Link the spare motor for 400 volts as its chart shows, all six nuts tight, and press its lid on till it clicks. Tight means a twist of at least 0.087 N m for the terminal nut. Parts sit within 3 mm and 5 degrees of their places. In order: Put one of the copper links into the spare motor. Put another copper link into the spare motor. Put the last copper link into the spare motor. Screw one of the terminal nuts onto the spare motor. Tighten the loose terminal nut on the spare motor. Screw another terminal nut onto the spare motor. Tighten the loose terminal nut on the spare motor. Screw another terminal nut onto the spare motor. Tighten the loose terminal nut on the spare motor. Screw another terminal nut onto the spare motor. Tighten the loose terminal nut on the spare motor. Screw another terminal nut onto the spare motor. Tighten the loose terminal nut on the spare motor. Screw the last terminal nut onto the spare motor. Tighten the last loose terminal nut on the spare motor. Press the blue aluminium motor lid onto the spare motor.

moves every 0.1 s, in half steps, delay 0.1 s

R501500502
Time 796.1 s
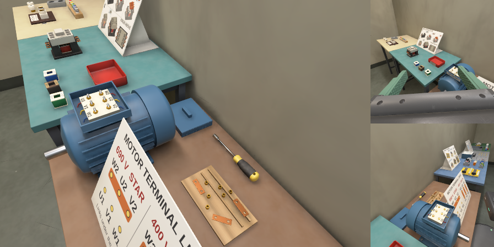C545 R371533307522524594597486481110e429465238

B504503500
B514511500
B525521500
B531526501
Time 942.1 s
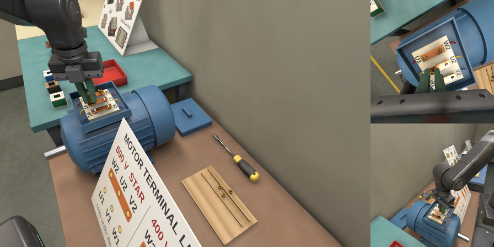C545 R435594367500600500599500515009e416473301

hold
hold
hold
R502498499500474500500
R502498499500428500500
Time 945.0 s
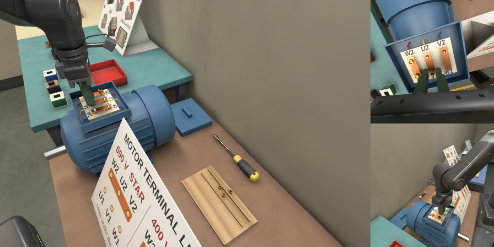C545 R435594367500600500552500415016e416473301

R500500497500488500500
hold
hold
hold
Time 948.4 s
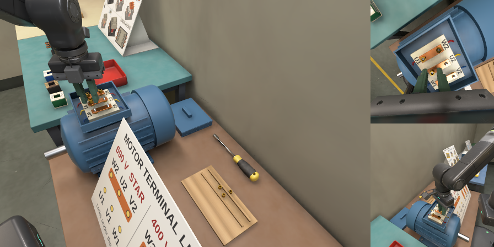C545 R435595367500600500599500512019e416473301

R500500497500452500500
R502500499500408500500
R502498499500388500500
R500498497500384500500
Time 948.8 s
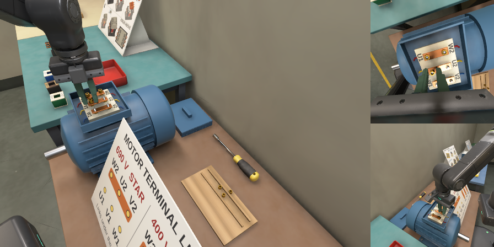C545 R435595367500600500584500554016e416473301

R500498497500382500500
R499500498500382500500
R499500498500384500500
R500498497500384500500
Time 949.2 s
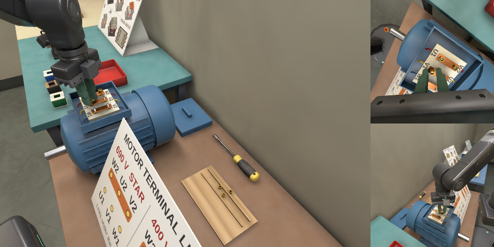C545 R435595367500600500512500599016e416473301

R500498497500382500500
R500498497500382500500
R502500499500384500500
R502498499500384500500
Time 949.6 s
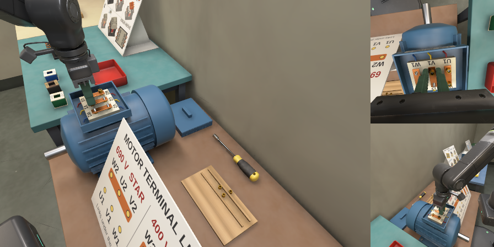C545 R435595366500600500432500573016e416473301

R500498497500382500500
R500498497500382500500
R500500497500384500500
R500500497500384500500
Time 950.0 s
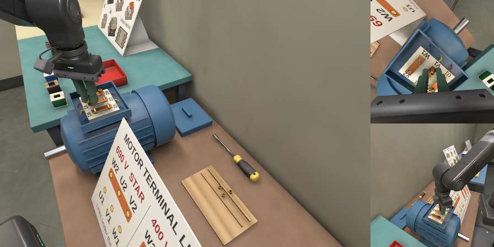C545 R435595366500600500400500495016e416473301

R500498497500382500500
R502498499500382500500
R500498500502384499500
R499500498502384499500
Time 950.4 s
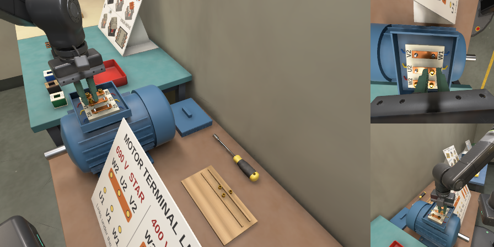C545 R435595367500600500440500420016e416473301

R500498497500382500500
R500498497500382500500
R500500497500384500500
R500500497500392500484
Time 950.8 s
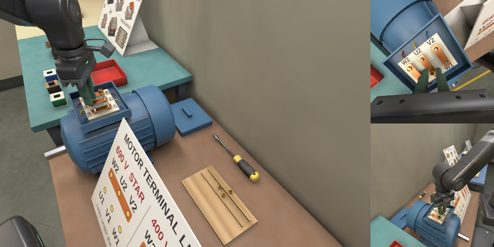C545 R435595367500600500512500401016e416473301

R502498499500432500500
R502498499500474500500
hold
hold
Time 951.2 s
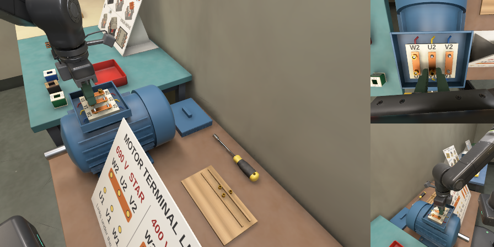C545 R435595367500600500560500420010e416473302

hold
R500500497502508499500
R500500497502550499500
R500500497500592500500
